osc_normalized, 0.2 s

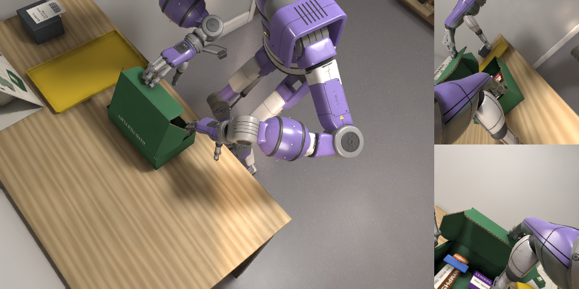R 440 58 188, 57 17 -81, 77 22 59, 96, tips 15 -13 123, 21 105 124, 3 106 125, -12 106 122. L 384 250 87, 22 5 -97, -28 96 -1, 96, tips 15 12 123, 21 -102 125, 5 -106 125, -13 -107 121. Base. Camera 758 765 1201, -32 -39 -87, -88 45 13

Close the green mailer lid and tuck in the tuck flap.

[0.018, 0.006, -0.011, 0.017, -0.056, -0.005, -1.00, 0.000, 0.000, 0.000, 0.000, 0.000, 0.000, 0.000, 0.000, 0.000, 0.000, 0.000, 0.000, 0.000, 0.000, 0.000, 0.000, 0.000, 0.000, -0.79, 0.000, 0.000, 0.000, 0.000, 0.000, 0.000, 0.000, 0.000, 0.000, 0.000, 0.000, 0.000, 0.000, 0.000, 0.000]
